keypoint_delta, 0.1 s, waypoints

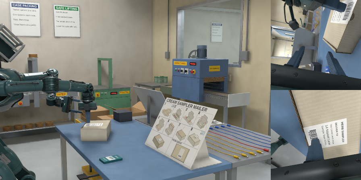R -299 426 1817, 1 100 -1, 100 -1 -2, 0. L -365 361 1951, 98 22 -3, -22 98 1, 60. Base. Camera 1327, 0 13 99, 100 1 0

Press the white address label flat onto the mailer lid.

R499518500502500500502500500 L501499500499500504499500503 B500500500
